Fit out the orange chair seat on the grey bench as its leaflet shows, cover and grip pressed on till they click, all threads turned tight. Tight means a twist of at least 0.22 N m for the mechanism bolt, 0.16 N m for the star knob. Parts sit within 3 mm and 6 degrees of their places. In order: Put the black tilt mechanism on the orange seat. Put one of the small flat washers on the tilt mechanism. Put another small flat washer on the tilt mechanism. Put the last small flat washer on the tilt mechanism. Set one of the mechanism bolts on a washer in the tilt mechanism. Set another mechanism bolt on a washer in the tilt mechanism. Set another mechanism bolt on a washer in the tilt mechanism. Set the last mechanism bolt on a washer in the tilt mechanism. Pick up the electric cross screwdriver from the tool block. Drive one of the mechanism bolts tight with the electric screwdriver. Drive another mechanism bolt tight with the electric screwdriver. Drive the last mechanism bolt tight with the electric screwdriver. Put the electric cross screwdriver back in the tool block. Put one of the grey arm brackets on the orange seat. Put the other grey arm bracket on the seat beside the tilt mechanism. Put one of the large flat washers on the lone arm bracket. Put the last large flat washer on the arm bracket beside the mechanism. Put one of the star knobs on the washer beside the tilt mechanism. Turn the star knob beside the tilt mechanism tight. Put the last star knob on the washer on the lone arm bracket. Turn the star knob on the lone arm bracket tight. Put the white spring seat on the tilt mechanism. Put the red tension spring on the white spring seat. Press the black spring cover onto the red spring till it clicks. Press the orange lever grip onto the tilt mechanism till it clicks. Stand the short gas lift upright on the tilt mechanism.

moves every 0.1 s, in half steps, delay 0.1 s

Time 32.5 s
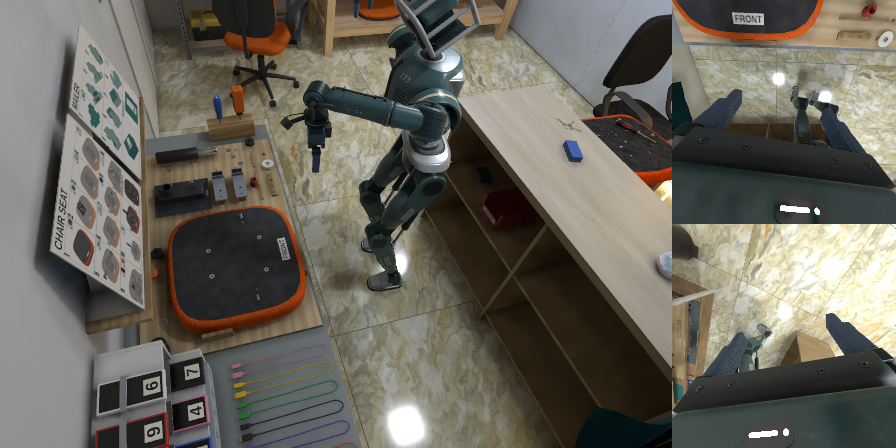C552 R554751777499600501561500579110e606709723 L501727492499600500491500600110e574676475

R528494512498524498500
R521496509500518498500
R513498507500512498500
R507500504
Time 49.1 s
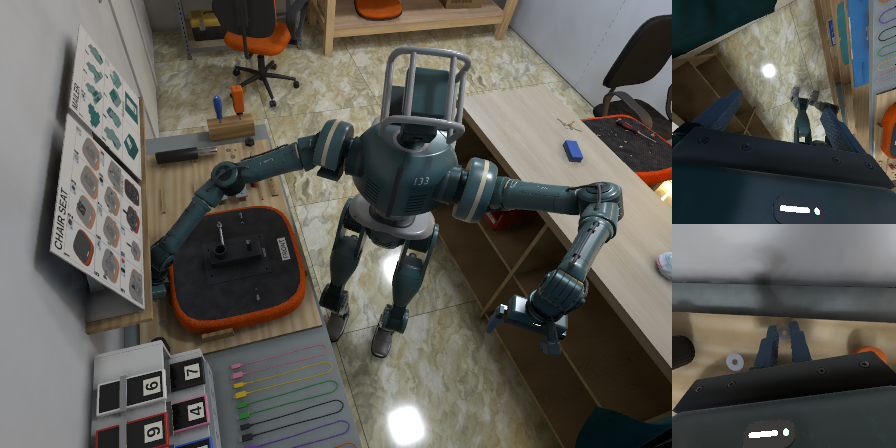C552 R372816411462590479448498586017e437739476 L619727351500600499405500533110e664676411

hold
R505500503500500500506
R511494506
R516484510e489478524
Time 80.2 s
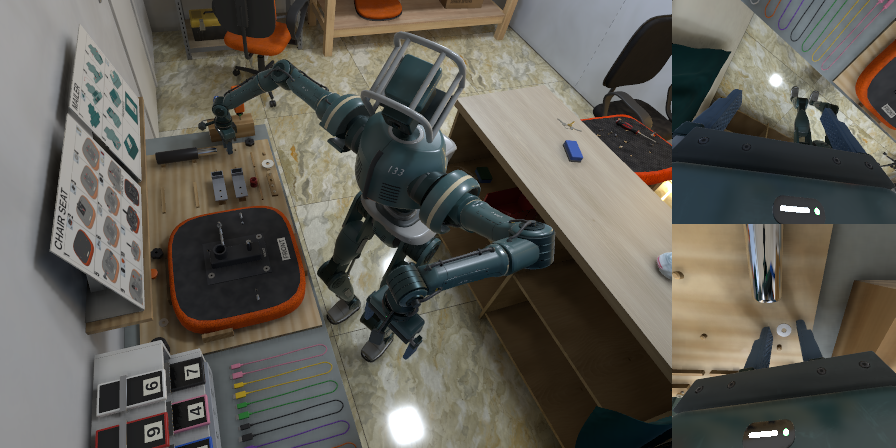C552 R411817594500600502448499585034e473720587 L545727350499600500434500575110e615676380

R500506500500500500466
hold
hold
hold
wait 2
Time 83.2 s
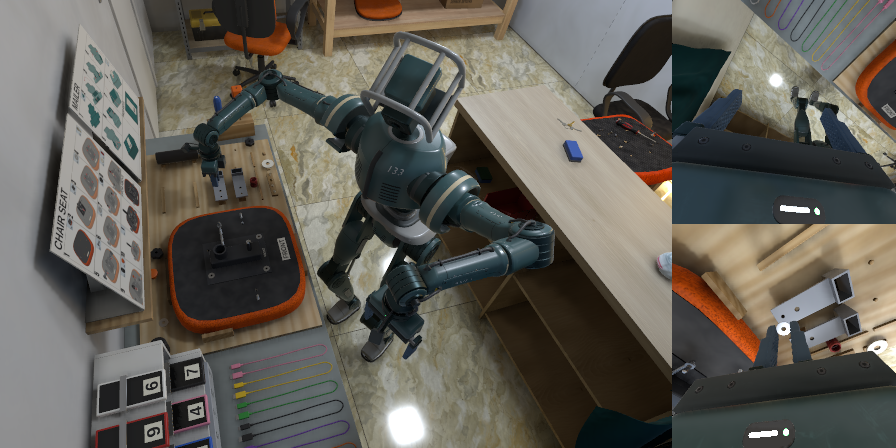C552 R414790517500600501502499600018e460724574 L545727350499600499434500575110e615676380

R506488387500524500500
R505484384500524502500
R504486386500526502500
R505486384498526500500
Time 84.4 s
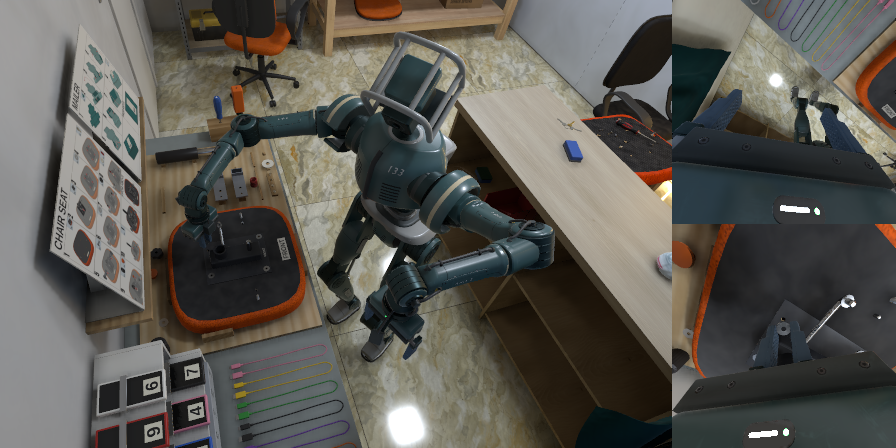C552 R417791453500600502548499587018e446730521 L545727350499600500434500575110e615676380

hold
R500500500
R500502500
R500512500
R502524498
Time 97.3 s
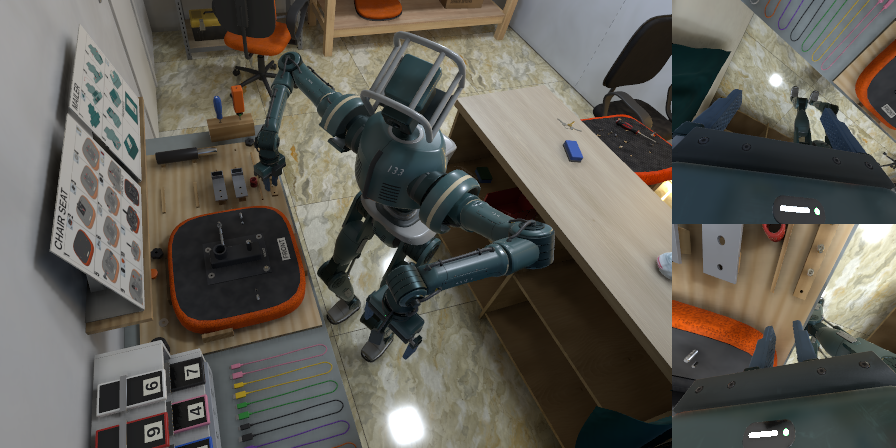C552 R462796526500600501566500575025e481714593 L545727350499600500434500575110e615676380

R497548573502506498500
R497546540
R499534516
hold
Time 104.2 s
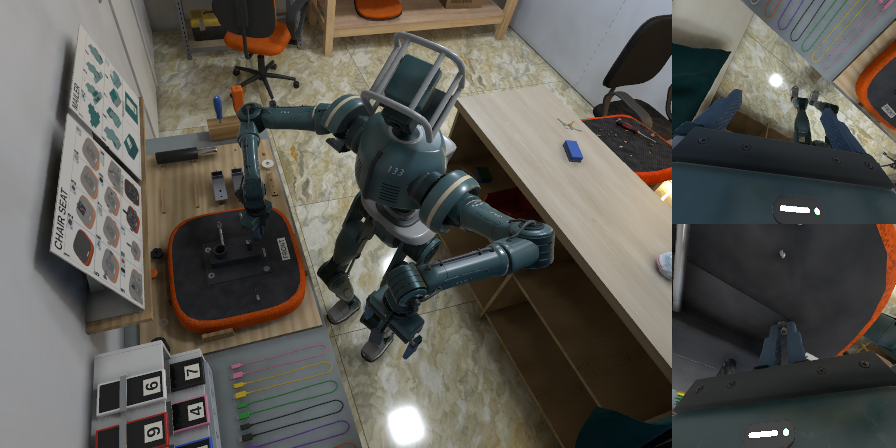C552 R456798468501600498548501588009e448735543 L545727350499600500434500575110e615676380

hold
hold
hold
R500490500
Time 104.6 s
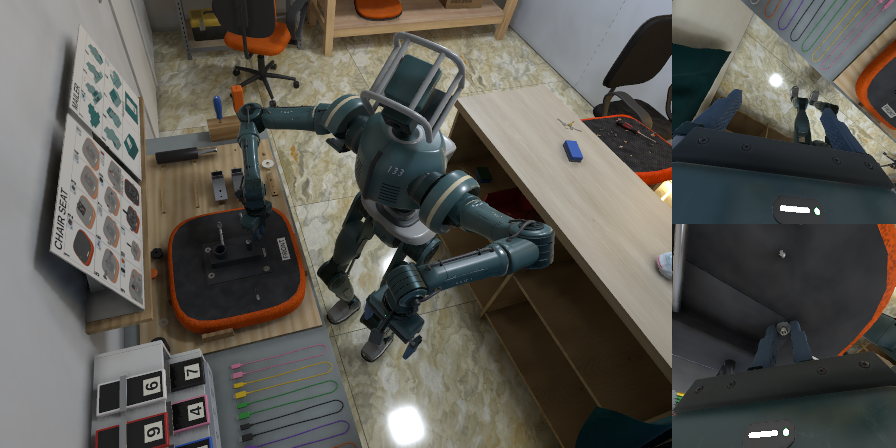C552 R456798469501600498548501588019e448735543 L545727350499600500434500575110e615676380

R500472500
R500464518500502500500
R501472551500506500500
R503486582502508500506
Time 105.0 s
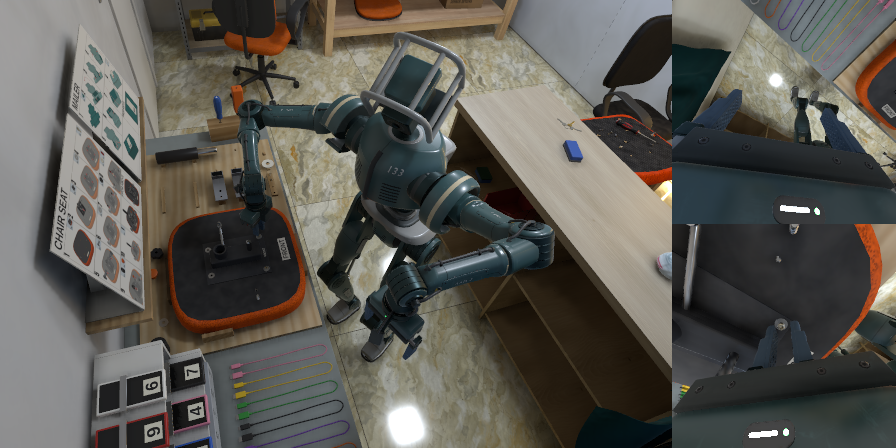C552 R457793471501600498549501587019e448733545 L545727350499600500434500575110e615676380

R505502601502510500500
R505510611500510500500
R504510613500510500500
R504510615502510498500
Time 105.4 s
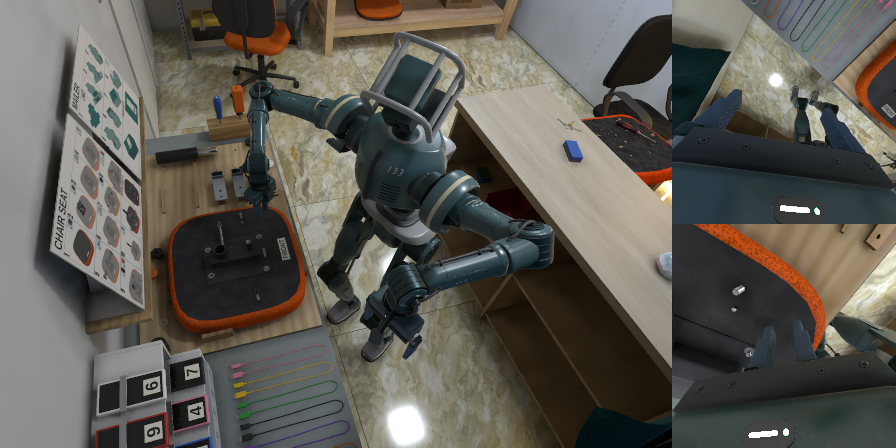C552 R457793494500600498555501583025e455728566 L545727350499600500434500575110e615676380

R504510615502510498500
R504512613502510500500
R504512613502512500500
R504514613502512498500e591452563
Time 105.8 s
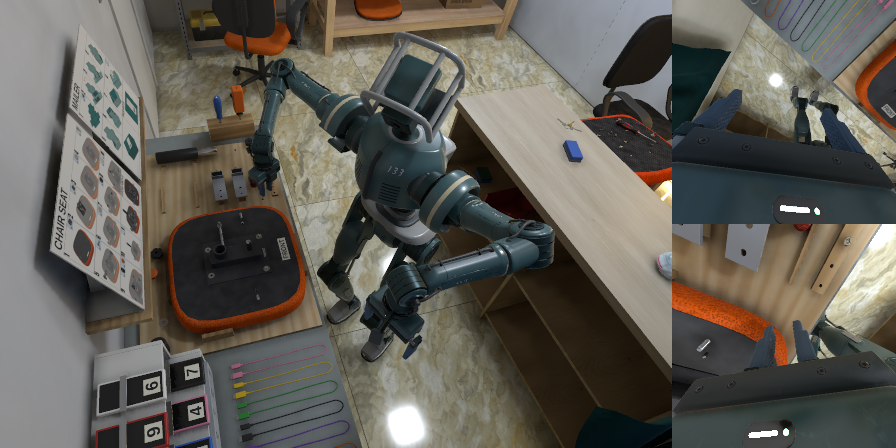C552 R458795519500600500562500579025e472719587 L545727350499600500434500575110e615676380

R504520613502510498500e591458552
R502528605502510500500e578464537
R503538591502508500500e553472520
R502542568500506500500e529484508
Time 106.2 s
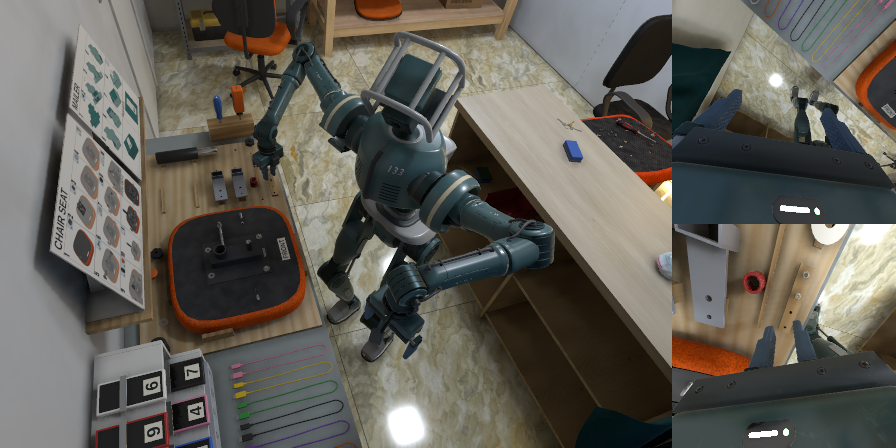C552 R459800543500600501568499574025e491709598 L545727351499600500434500575110e615676380

R500542537
R501530513
R500514502502500500500
hold
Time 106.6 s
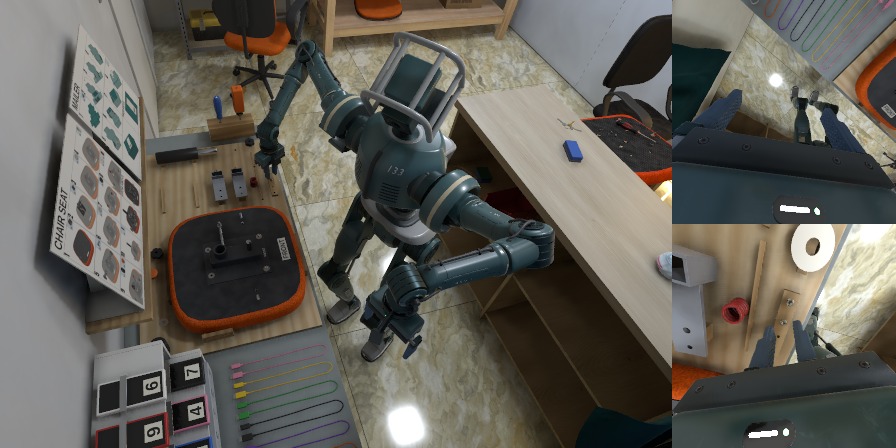C552 R459808550500600501569499573025e493707599 L545727350499600500434500575110e615676380

hold
R500514500
R500528500
R500530500
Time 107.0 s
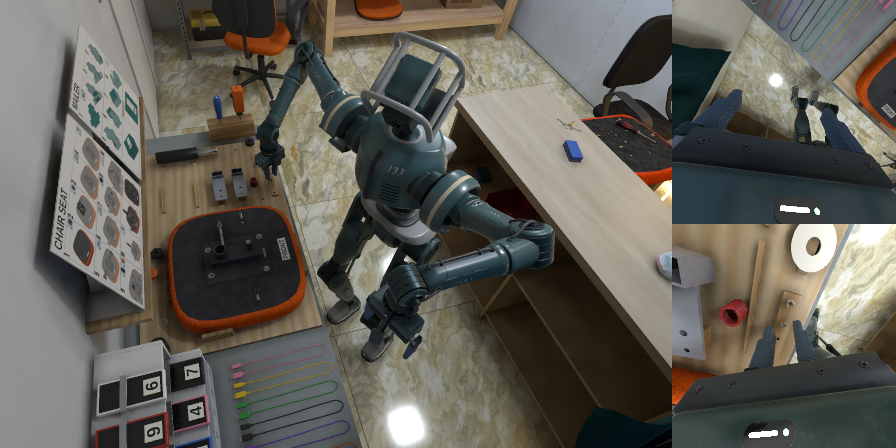C552 R459810550500600501569499572025e492708598 L545727350499600500434500575110e615676380

R500524500
R500512500
hold
hold
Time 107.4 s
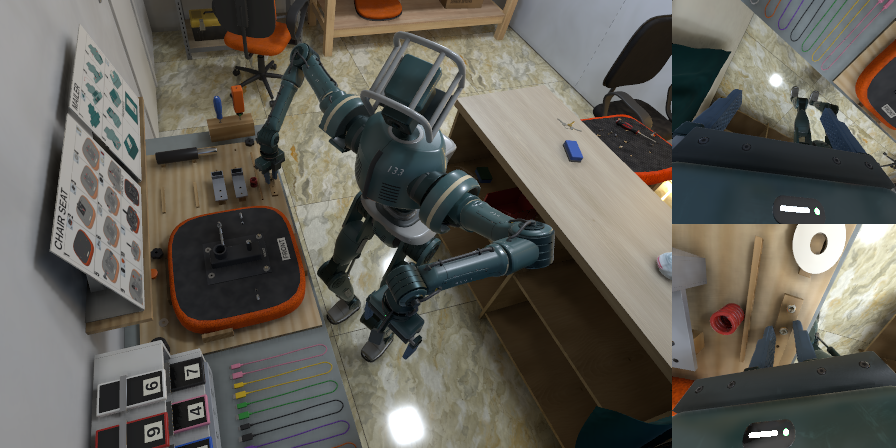C552 R459814550500600501569499572025e489709597 L545727350499600500434500575110e615676380

R500500500500500500474
hold
hold
hold
hold
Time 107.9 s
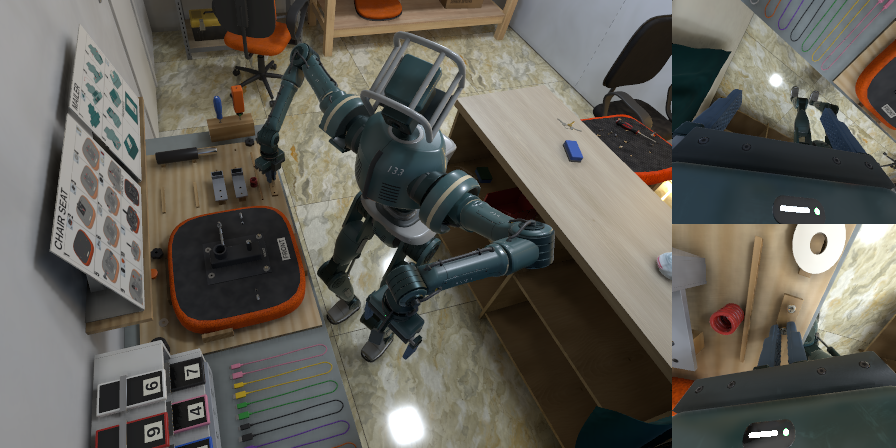C552 R459814550500600501569499572010e489709597 L545727350499600500434500575110e615676380

hold
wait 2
R500488500
R498478498
R499470487500502500500
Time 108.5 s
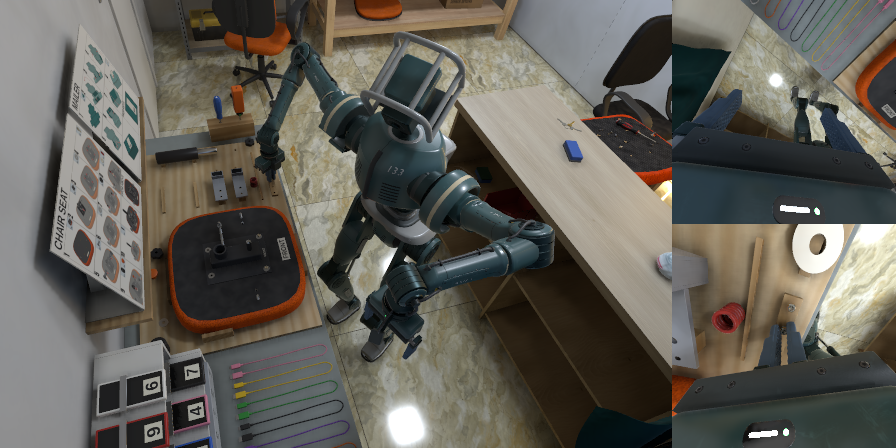C552 R459812550500600501569499572009e489709597 L545727350499600500434500575110e615676380

R497466475500504500500
R494464452500506500500
R492464431500508500500
R488464412500512500500
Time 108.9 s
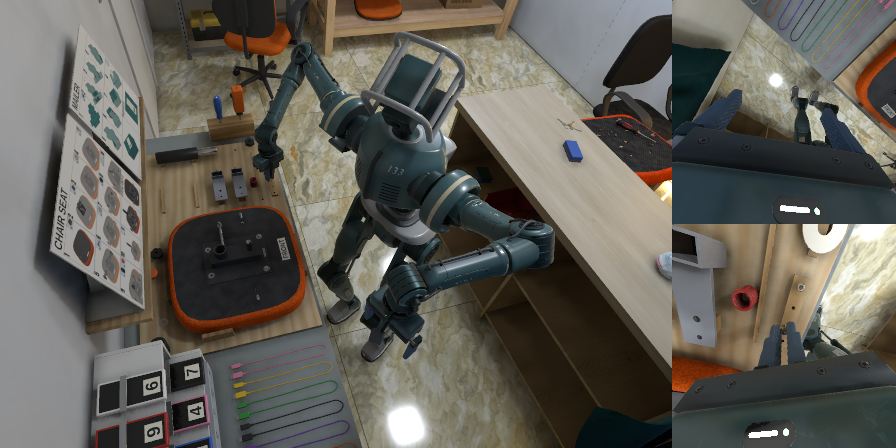C552 R458805542500600501572499570009e490709597 L545727350499600500434500575110e615676380

R487462399500514500500
R487460391500514500500
R485458388500514500500
R485458390500514500500
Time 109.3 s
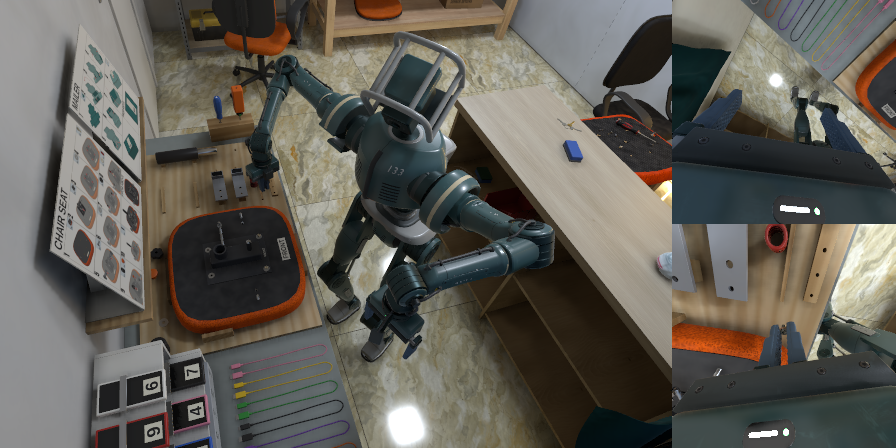C552 R455796520500600501578499562009e475717589 L545727350499600500434500575110e615676380

R487458391500514500500
R487458389500516500500e427526411
R487458389498516500500e435514402
R487458391500514502500e444510400
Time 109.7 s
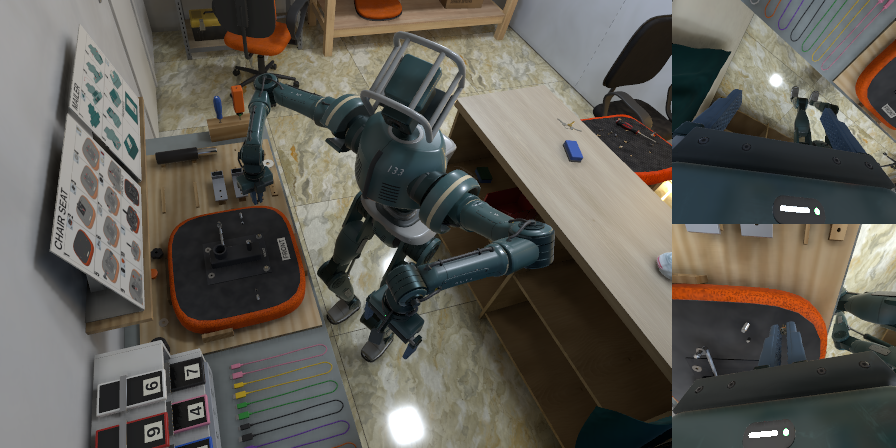C552 R452787495500600501585499552009e458725571 L545727350499600499434500575110e615676380

R485458388500514502500e451508393
R485460388500514500500e461502389
R485460388500514500500e470494391
R485462390500514502500e481492391
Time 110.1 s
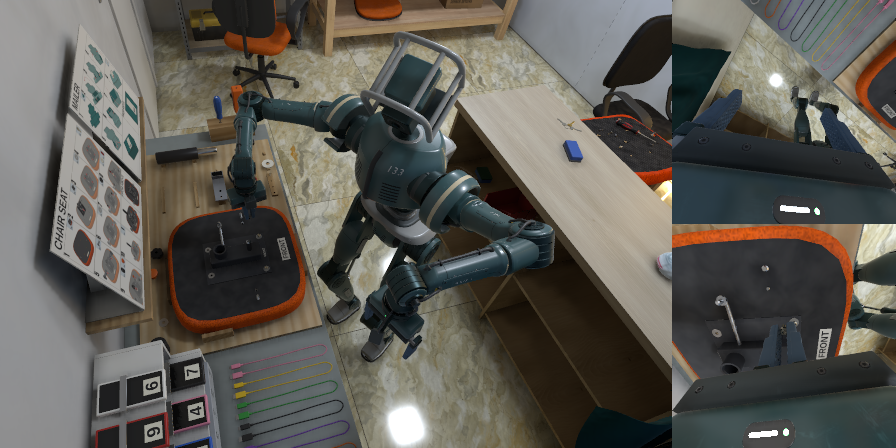C552 R449778471500600502590499543009e448726547 L545727350499600499434500575110e615676380

R481466389498514502500e489488389
R469480389498514502500
R457498395500512500500
R443524406500510500500
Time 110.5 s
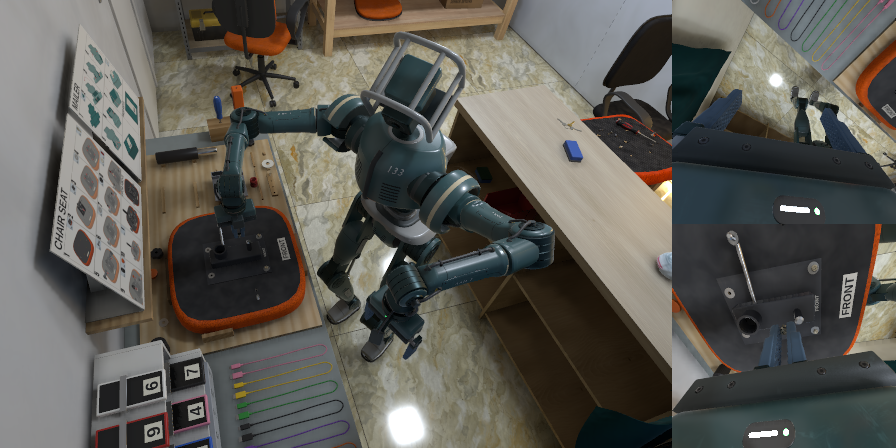C552 R444773446500600502595499533009e445724523 L545727350499600500434500575110e615676380

R433548422498508502500
R428564444
R432568465500502502500
R445556480
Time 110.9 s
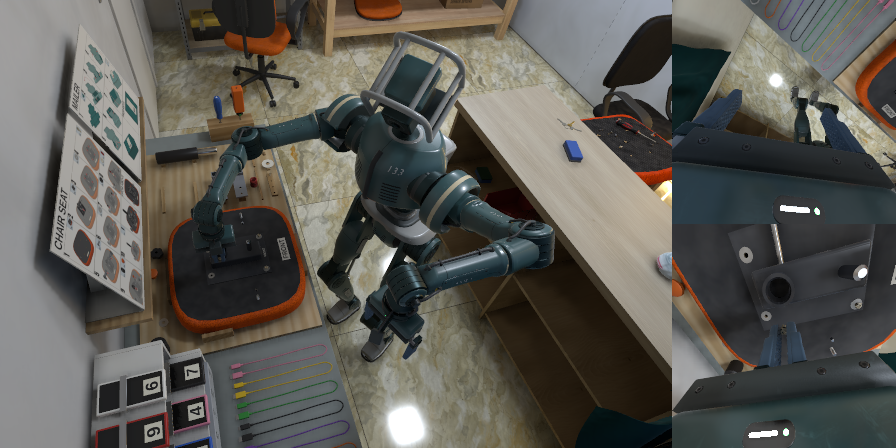C552 R430783431501600502596499528009e449727504 L545727350499600499434500575110e615676380

R461542490
R480522498
hold
R498502502
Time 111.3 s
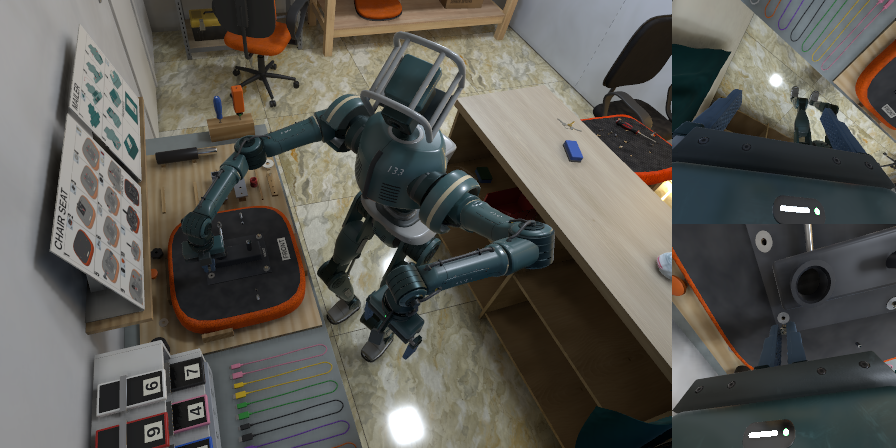C552 R424790429500600502596500527009e452730497 L545727350499600500434500575110e615676380

hold
hold
R500510500
R500520500498500498500
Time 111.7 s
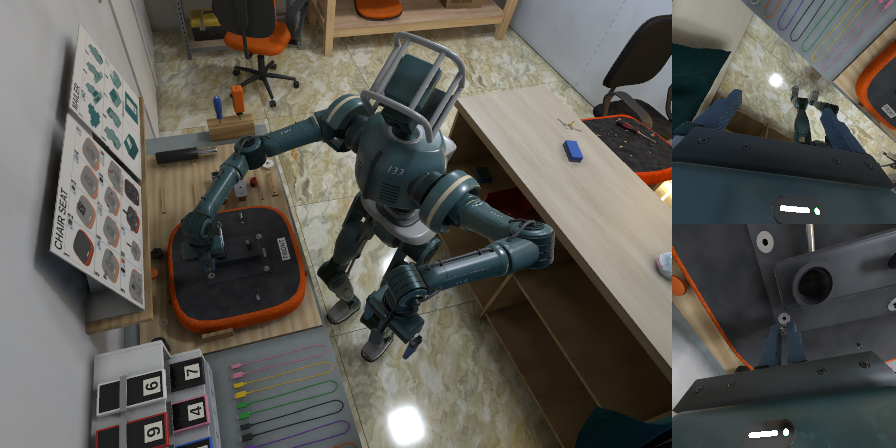C552 R423790429500600502596500527009e452731497 L545727350499600500434500575110e615676380

R500524500e500502498
R500522500498500498500e501506496
R500518500e501508496
R500516500500500498500
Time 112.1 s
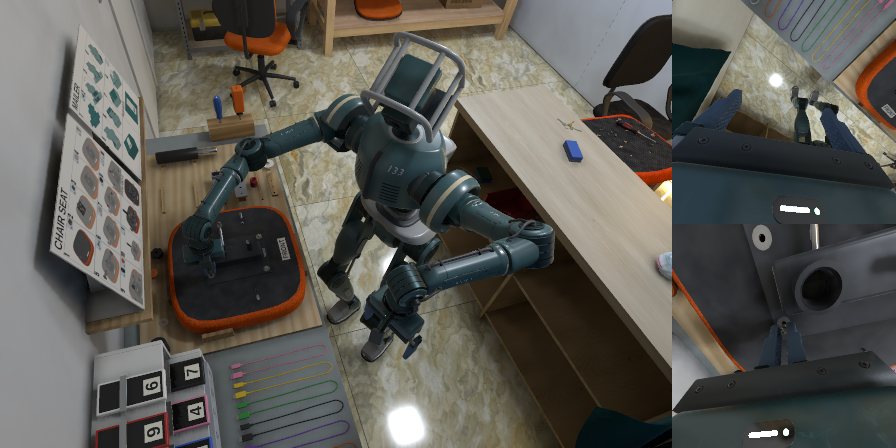C552 R424795429502600501596498528009e452732497 L545727350499600500434500575110e615676380

R500516500
R502518500
hold
R500502500
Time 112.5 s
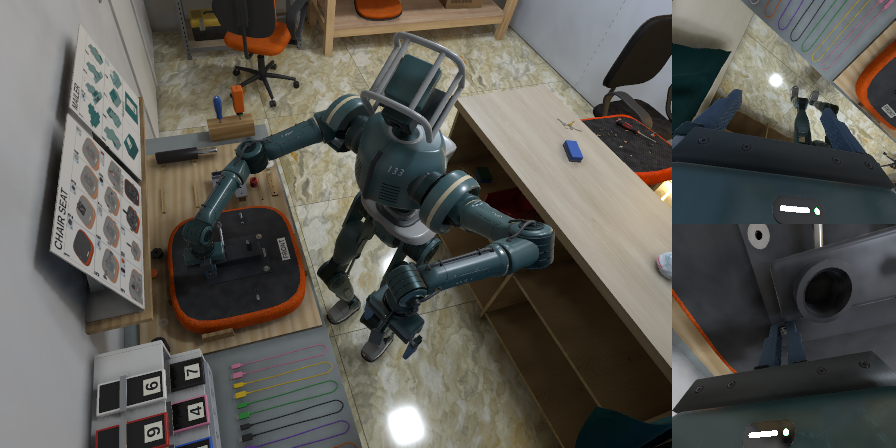C552 R424799429502600501596498528010e453734496 L545727350499600500434500575110e615676380

hold
hold
R500502500500500500510
hold
hold
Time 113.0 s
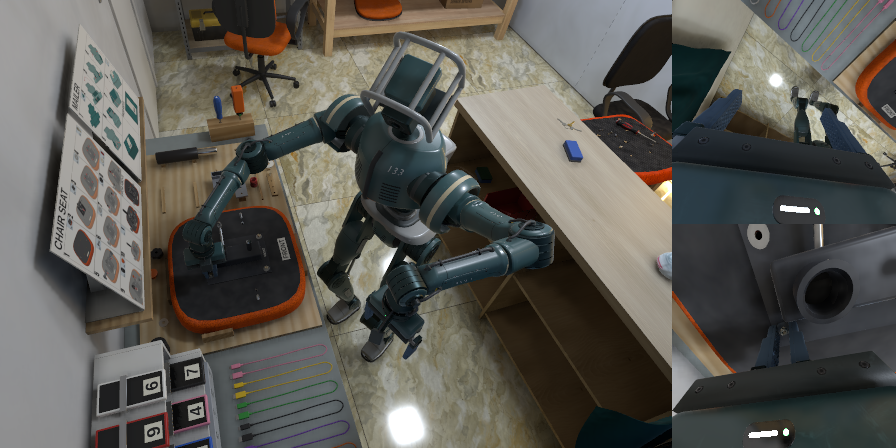C552 R424799429502600501596498528019e453734496 L545727350499600500434500575110e615676380

hold
R500488500
R500468500
R512448503500500500506
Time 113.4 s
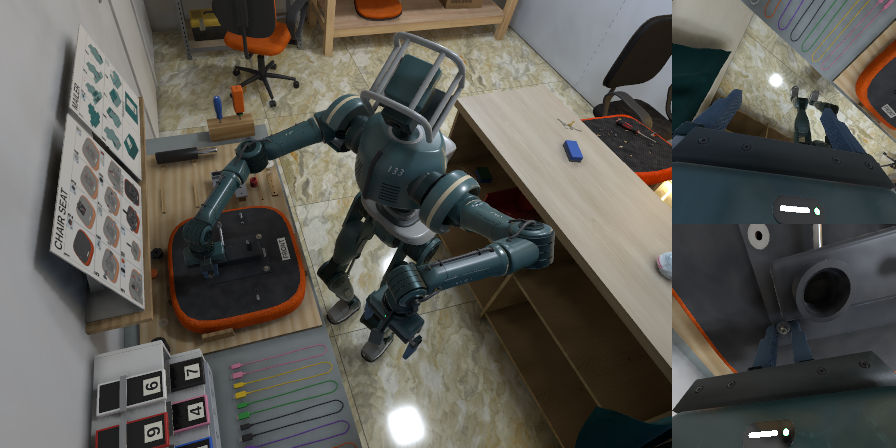C552 R424797429502600501596498528019e453734496 L545727350499600500434500575110e615676380

R531432509
R552422517
R566416525e480462545
R571428542500498500500
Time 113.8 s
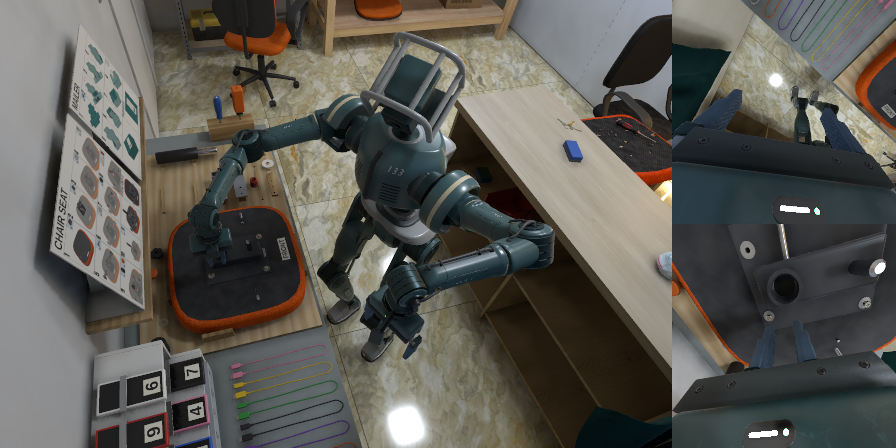C552 R432782432502600501596498528025e450728502 L545727350499600500434500575110e615676380

R567448570
R555476594500496498500
R538502608500494498500
R526520614502492498500
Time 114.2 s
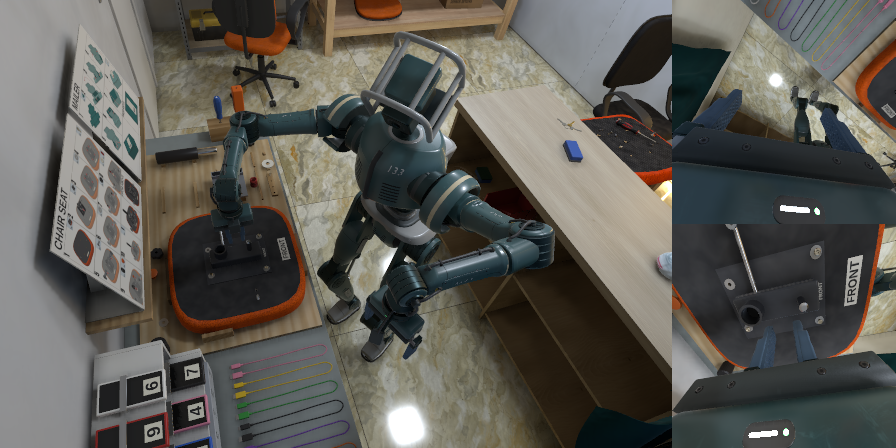C552 R445772447501600500595499530025e446724519 L545727350499600500434500575110e615676380

R518532614502492498500
R516540616500494498500
R512540615500494498500e526500616
R510540615500492500500e536492616
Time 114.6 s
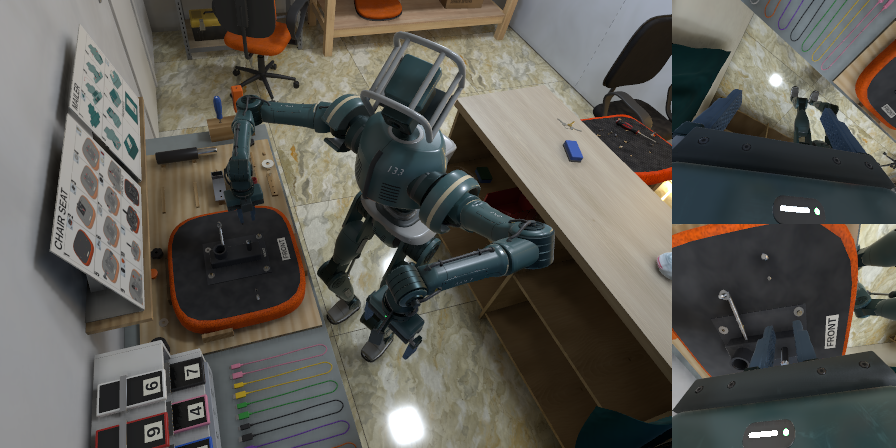C552 R449779472501600500594499535025e447727543 L545727350499600500434500575110e615676380

R510540613502492500500
R512540613502494498500
R512540613500494498500
R511540611500492500500
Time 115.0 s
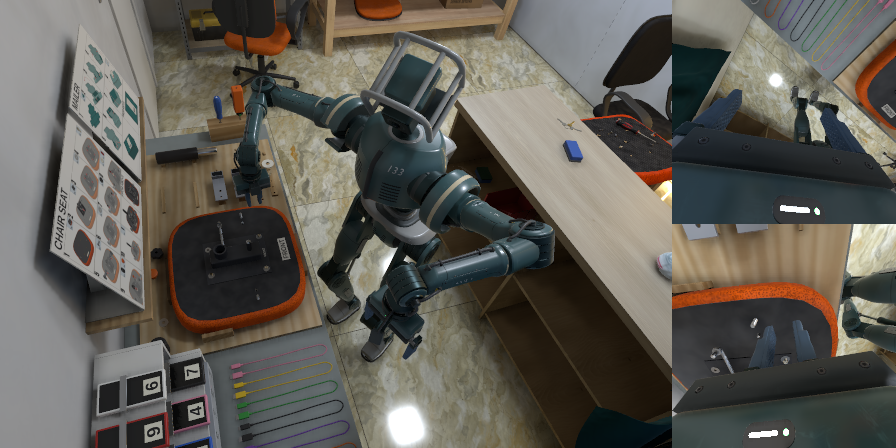C552 R451787497501600501592499540025e456725568 L545727350499600500434500575110e615676380

R511538611500492500500
R511538611500494500500
R510538613502494500500
R510538613502494500500e580466554
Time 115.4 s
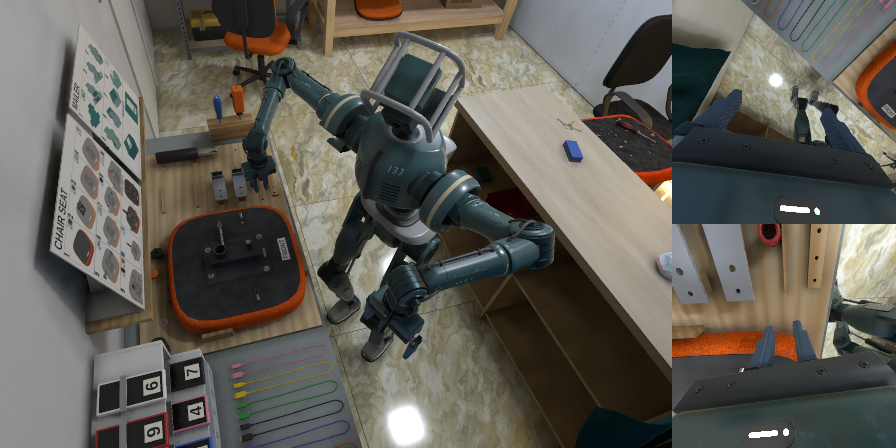C552 R453796522501600501589499545025e473718587 L545727350499600500434500575110e615676380

R510538613500494500500
R510536606500494502500
R509536600500494500500
R509530582500494500500
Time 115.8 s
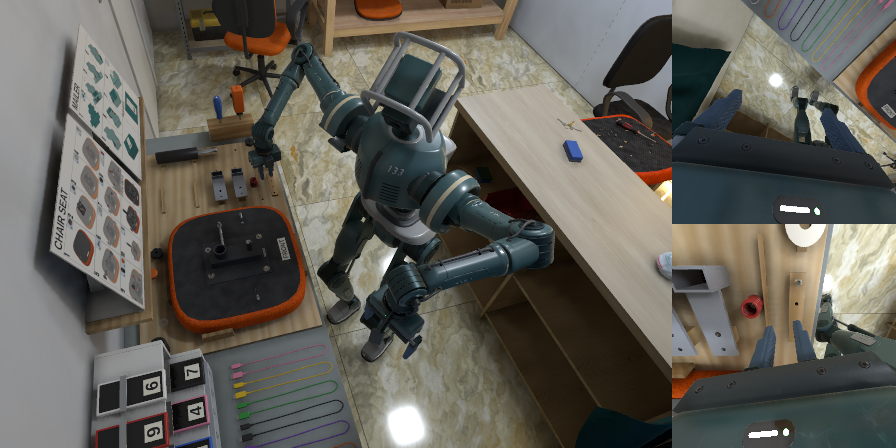C552 R456804546500600501587499549025e490710598 L545727350499600500434500575110e615676380

R505520560
R503510535502498500500
R501506516
hold
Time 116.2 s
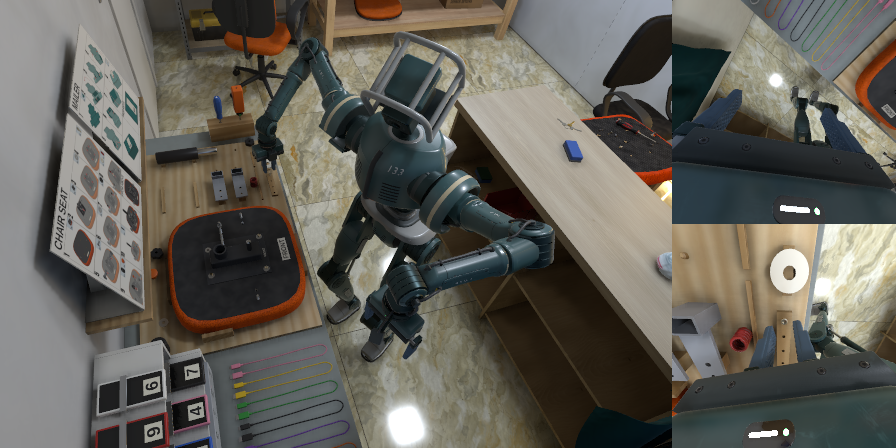C552 R457807558500600502586499552025e496705600 L545727350499600500434500575110e615676380

R500500498
hold
R500508500
R500522500
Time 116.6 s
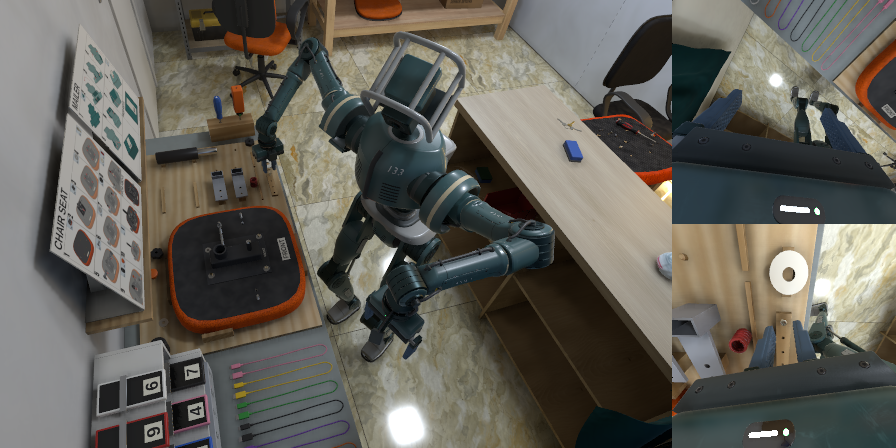C552 R457808558500600502586499552025e496705600 L545727350499600500434500575110e615676380

R500530500
R500526500
R500516498
R500508500
